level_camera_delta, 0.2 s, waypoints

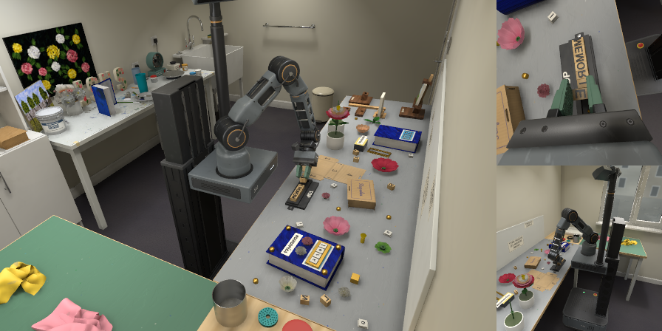R 194 800 1194, -25 67 -69, -88 14 46, 25. Base. Camera 1677, -3 53 85, 100 5 0

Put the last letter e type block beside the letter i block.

R500503503500500500495 B500500500
